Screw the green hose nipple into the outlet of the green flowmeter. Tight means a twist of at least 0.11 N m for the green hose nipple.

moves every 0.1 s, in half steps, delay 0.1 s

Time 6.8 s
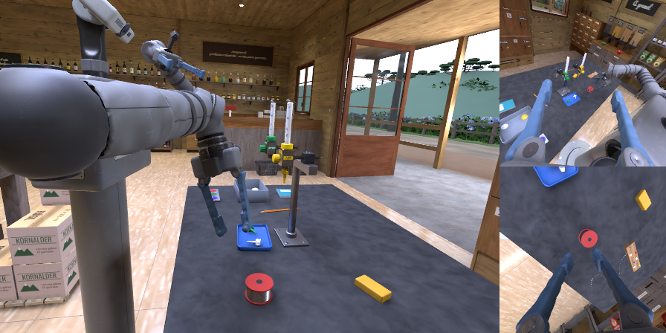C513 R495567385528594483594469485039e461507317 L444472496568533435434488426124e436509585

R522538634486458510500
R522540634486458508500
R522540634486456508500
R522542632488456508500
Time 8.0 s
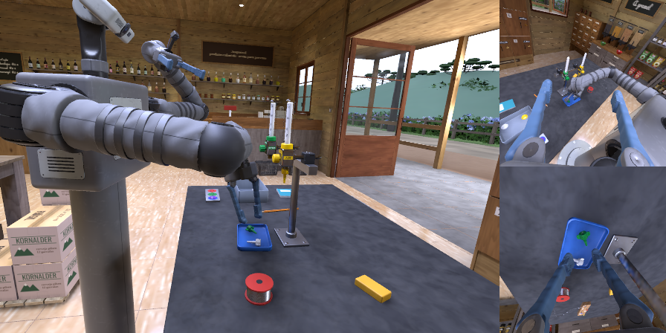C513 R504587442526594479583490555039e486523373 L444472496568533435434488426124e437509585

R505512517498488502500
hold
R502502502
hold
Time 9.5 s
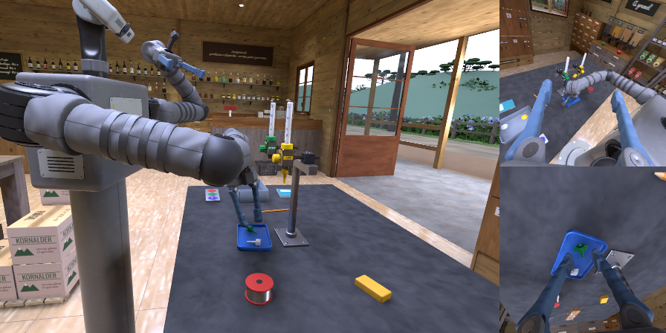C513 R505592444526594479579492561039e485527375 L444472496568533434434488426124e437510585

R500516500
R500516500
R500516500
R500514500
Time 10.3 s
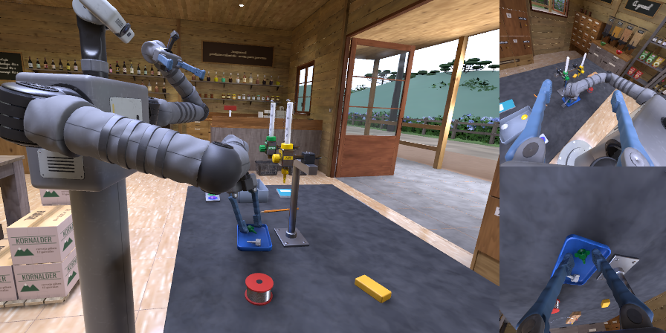C513 R505597444526594479579492561039e484531375 L444472496568533434434488426124e437510585

R500500500
hold
hold
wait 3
R500500500500500500474
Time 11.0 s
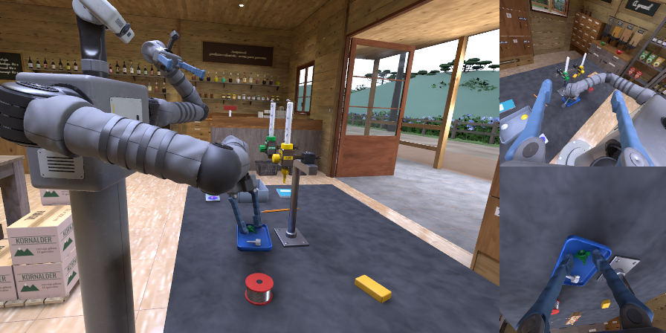C513 R505597444526594479579492561039e484531375 L444472496568533434434488426124e437510585

hold
hold
hold
hold
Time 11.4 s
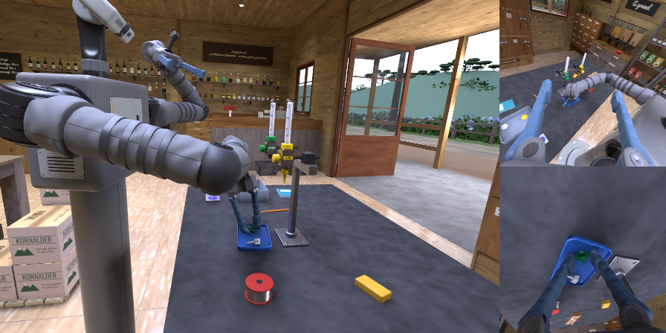C513 R505597444526594479579492561030e484531375 L444472496568533434434488426124e437510585

hold
hold
R500486500
R500470502502502498500
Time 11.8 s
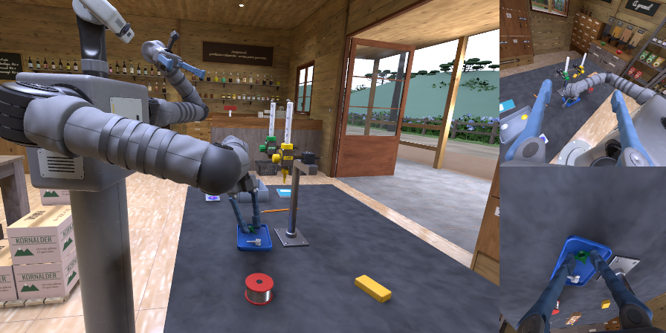C513 R505597444526594479579492561030e484531375 L444472496568533434434488426124e437510585

R488448508511510496500
R477436516521520494500
R469440523532528494500
R467452524536532492500
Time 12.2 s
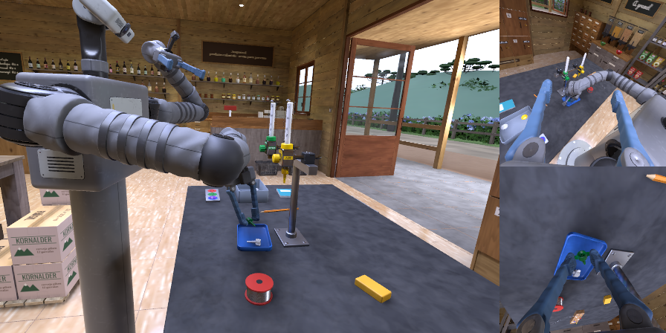C513 R502588446528595486583484553030e486525372 L444472496568533434434488426124e437510585

R469466525538532493500
R471474525538532493500
R473480524538532493500
R477482524538534493500
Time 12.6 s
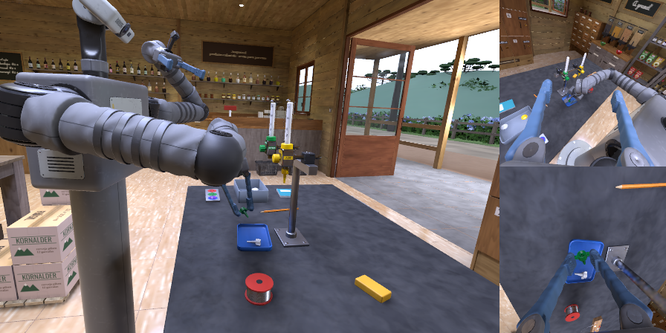C513 R498583450530595501590471533030e485525367 L444472496568533434434488426124e437510585

R482484523536534490500
R484484523536534490500e490528476
R486482522536532490500
R488480520538532491500
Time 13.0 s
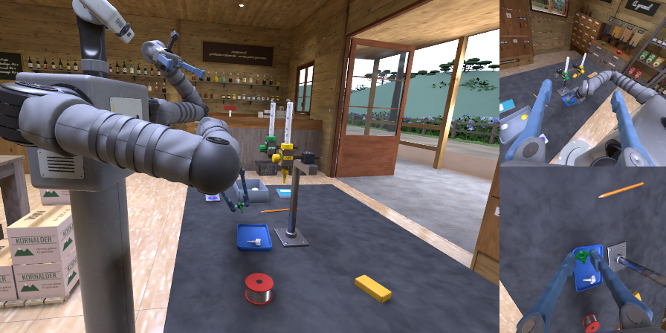C513 R495581454537592513592462509030e484528363 L444472496568533434434488426124e437510585

R492478519538532491500
R494476519538532491500
R499474518538534491500
R501472514538534491500
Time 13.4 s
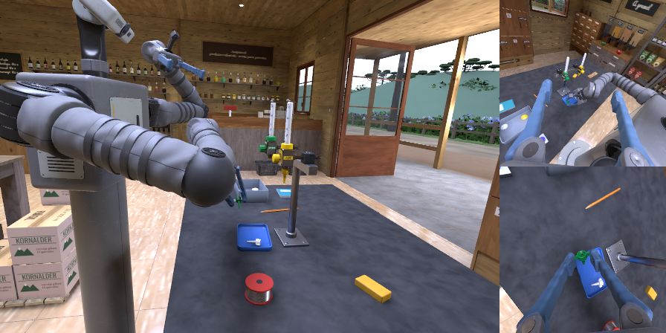C513 R494577457544586525590458484030e482532360 L444472496568533434434488426124e437510585

R504470513538534491500
R504468511538532491500e488532488
R507468507536532490500e488534490
R509466506536532490500
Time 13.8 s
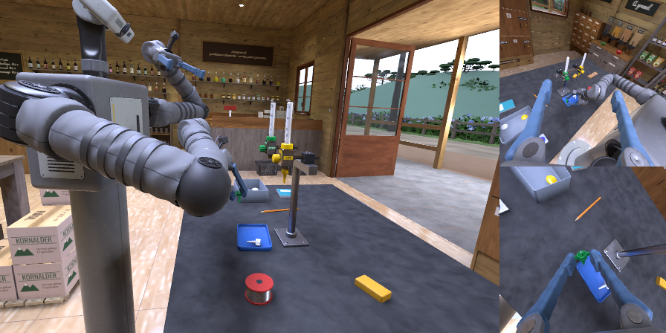C513 R494572459554578533582460460030e480537358 L444472496568533434434488426124e437510585

R514464503536534490500
R514462501538534491500
R514462499538534491500
R515460497539532489500
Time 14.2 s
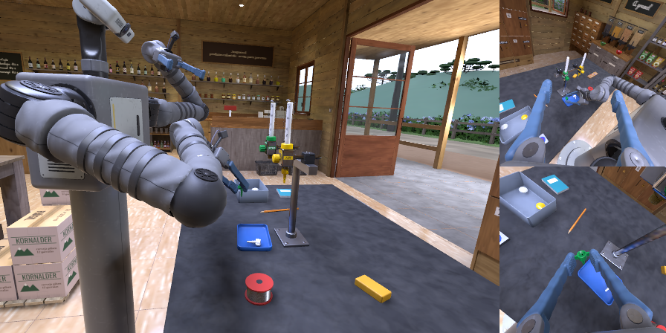C513 R496566459564568537571467438030e478541357 L444472496568533434434488426124e437510585

R518460493537532488500
R518460491537534488500
R519460487536534490500
R517458485538534491500
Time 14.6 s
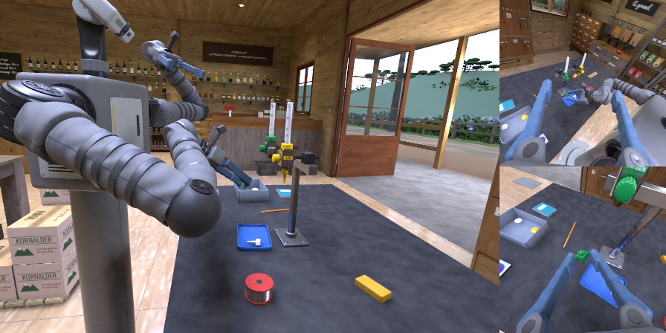C513 R499560458574556537557478420030e476546357 L444472496568533434434488426124e437510585

R518460481538534491500e480546509
R518460477538534491500e478550510
R517462475536534490500
R515462474534532490500
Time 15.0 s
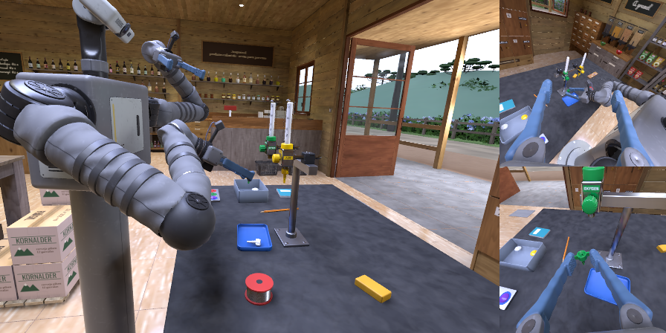C513 R502554455582546533540494409030e473553359 L444472496568533434434488426124e437510585

R512474480526524493500
R506484489
hold
hold
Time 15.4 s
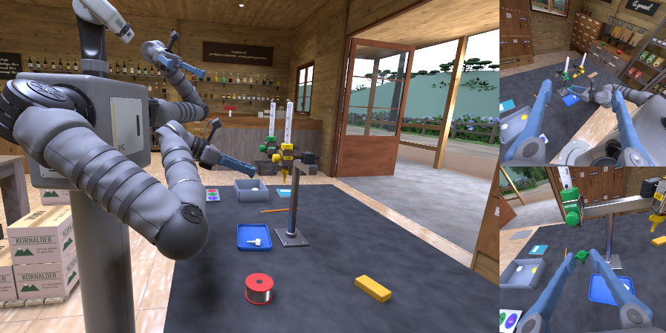C513 R503550452587539529530504405030e471558360 L444472496568533434434488426124e437510585

R500500500
hold
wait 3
R523498508498508500500
R546496517498516498500
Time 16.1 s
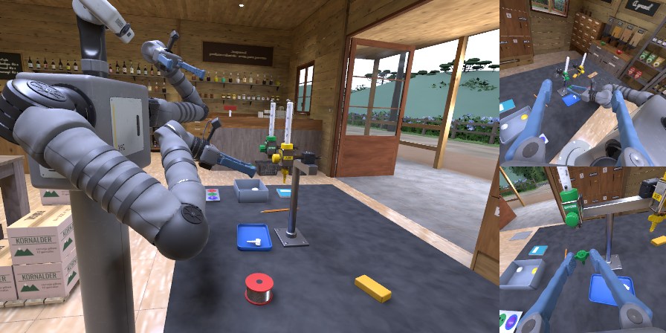C513 R504550452587539529530503405030e471558361 L444472496568533434434488426124e437510585

R565490524498524500500
R569486525498528498500
R562478519496534499500
R550476515496536497500
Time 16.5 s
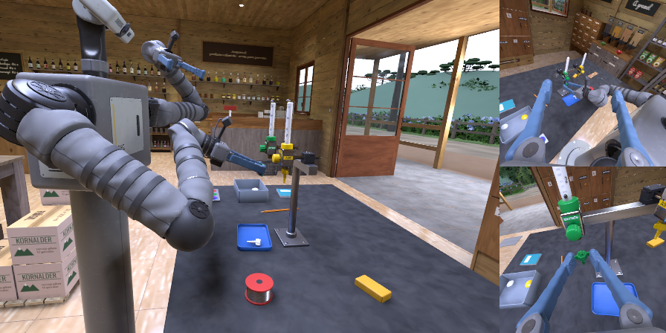C513 R514548456591539515516502401030e472559372 L444472496568533434434488426124e437509585

R531480510496528497500
hold
hold
R502498500500502500500
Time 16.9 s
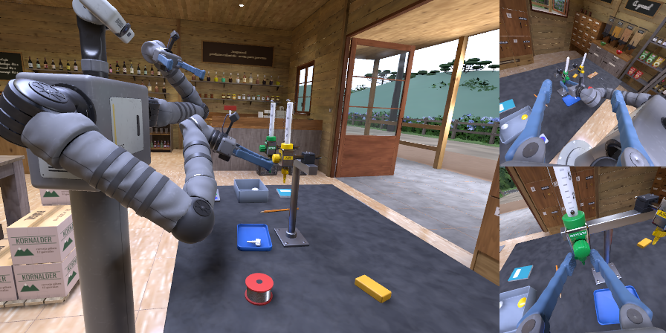C513 R518546457592539504504500400030e470562383 L444472496568533434434488426124e437509585

hold
hold
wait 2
R500498498
R501496496
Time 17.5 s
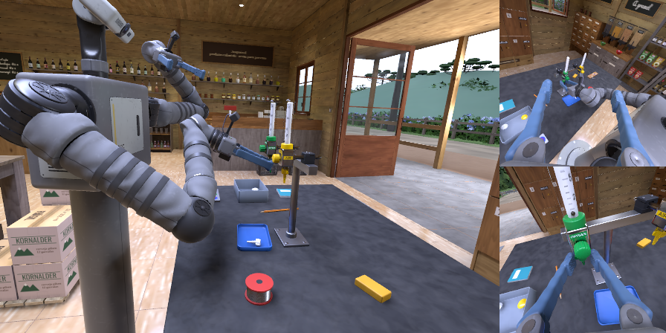C513 R518546457592539503503501400030e470562384 L444472496568533434434488426124e437510585

hold
R500496498
R500496500
R500494500
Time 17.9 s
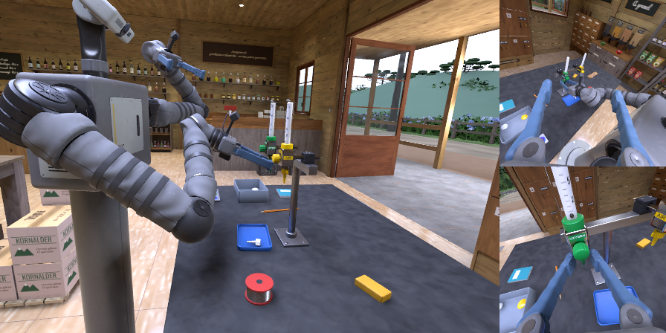C513 R518545457592539503503501400030e470562383 L444472496568533434434488426124e437510585

R500494500
R500494500
R500494500
hold
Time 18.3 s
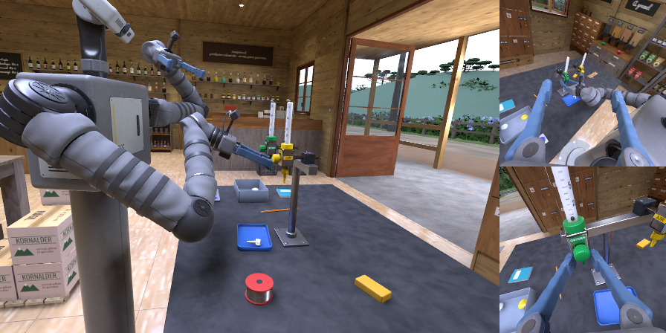C513 R518544457592539503504501400030e470562384 L444472496568533434434488426124e437510585

R500496500
R500494500
hold
hold
R500494500500498498500
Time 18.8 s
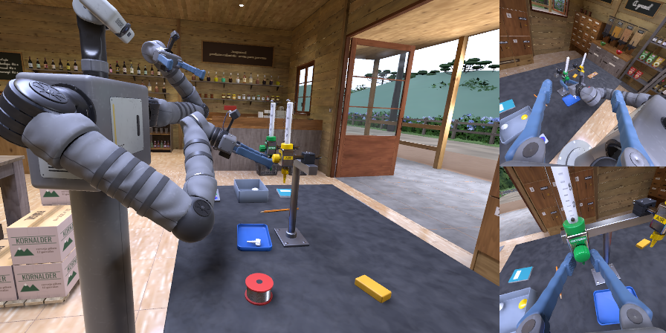C513 R518544457592540503503501400030e470562384 L444472496568533434434488426124e437510585

R500496500500484498500
R500498500500468498500
R500498500500456500500
R500500498500450500500
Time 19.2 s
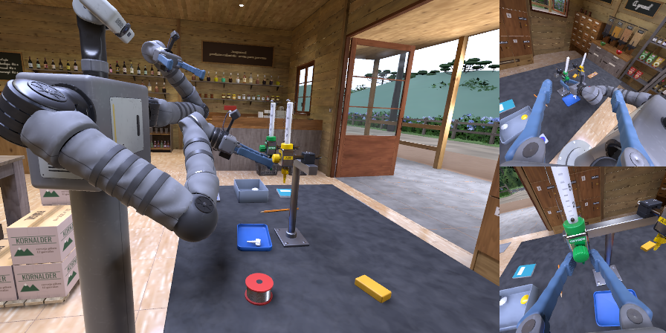C513 R518544457591539515516501401030e475555373 L444472496568533434434488426124e437510585

R500500498500448500500
R498500498500446500500
R498500500500446500500
R498500502500444502500
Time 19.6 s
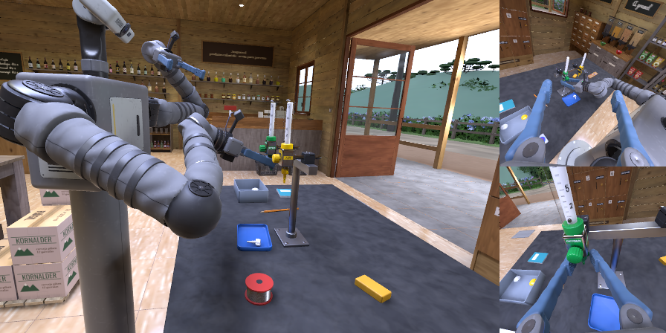C513 R519544457584539539542500409030e476542352 L444472496568533434434488426124e437510585

R498500502500444502500
R498498500500444500500
R498496500500446500500
R498494500500448500500
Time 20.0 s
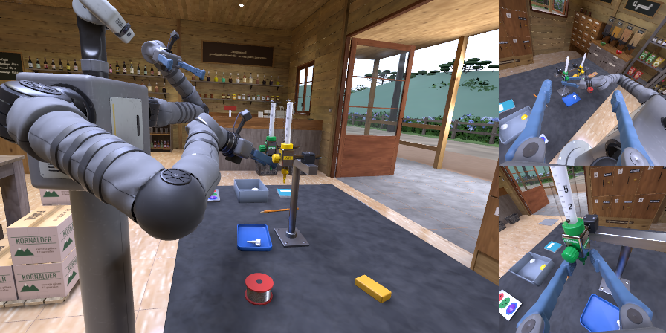C513 R518544457569539561567500425030e471534335 L444472496568533434434488426124e437510585

R498494498502462500500
hold
hold
hold
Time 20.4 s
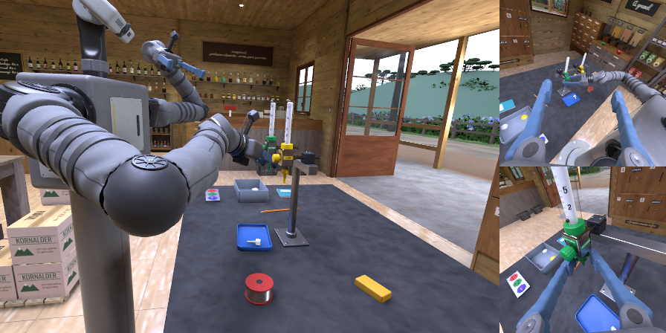C513 R518544457557539572578500438018e468529328 L444472496568533434434488426124e437510585

hold
hold
R504502499500500500492
R504506499
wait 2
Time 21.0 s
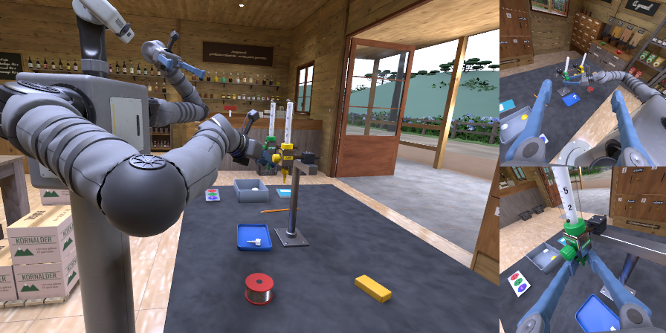C513 R518544457557539572579500438018e468529328 L444472496568533434434488426124e437510585

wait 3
R502510498
hold
R504512499
hold
hold
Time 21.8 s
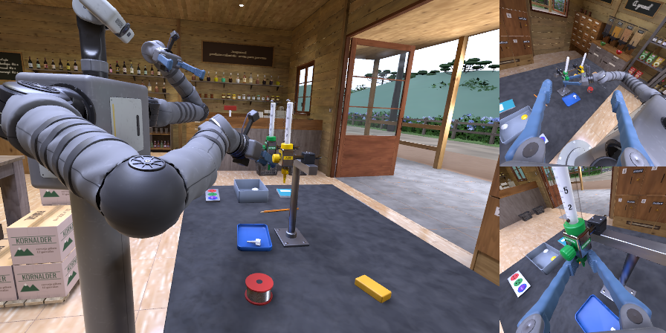C513 R518544457557539572579500438018e468530328 L444472496568533434434488426124e437510585

hold
hold
R502510498
R502508498500502502526
R502506498
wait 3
R500504500500500500500
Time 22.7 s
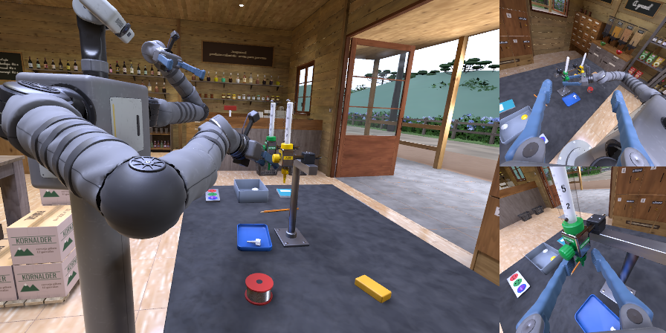C513 R518544457557539572578500438044e468530328 L444472496568533434434488426124e437510585

hold
R500502500501512494500
R500500500504526489500
R500500502507536483500
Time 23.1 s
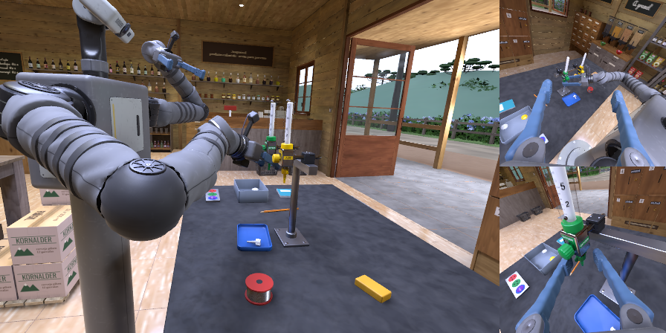C513 R518545457561537569575499434044e468533330 L444472496568533434434488426124e437510585

R502498500510542481500
R502498500512544480500
R502496500512544480500
R502496500512544480500
